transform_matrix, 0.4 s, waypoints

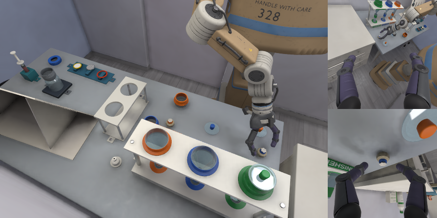R 477 18 43, 43 34 -84, -62 79 0, 68, tips 0 -43 146, 0 42 147. L 273 339 358, 40 -68 -61, -63 -69 36, 126, tips 0 75 146, 0 -74 147. Base. Camera 859 -237 688, -57 -17 -80, -27 96 -2
right matrix: -0.660 -0.616 0.429 0.477 -0.514 0.787 0.340 0.018 -0.548 0.004 -0.837 0.043; gripper: 0.068; thumb: 0.000 -0.043 0.146; index: 0.000 0.042 0.147
left matrix: 0.667 -0.629 0.400 0.273 -0.240 -0.690 -0.683 0.339 0.705 0.359 -0.611 0.358; gripper: 0.126; thumb: 0.000 0.075 0.146; index: 0.000 -0.074 0.147
base: 0.000 0.000 0.000

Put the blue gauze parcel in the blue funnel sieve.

right matrix: -0.659 -0.616 0.431 0.478 -0.513 0.788 0.341 0.018 -0.550 0.003 -0.835 0.037; gripper: 0.053; thumb: 0.000 -0.035 0.146; index: 0.000 0.034 0.147
left matrix: 0.667 -0.629 0.400 0.273 -0.241 -0.689 -0.683 0.339 0.706 0.359 -0.611 0.358
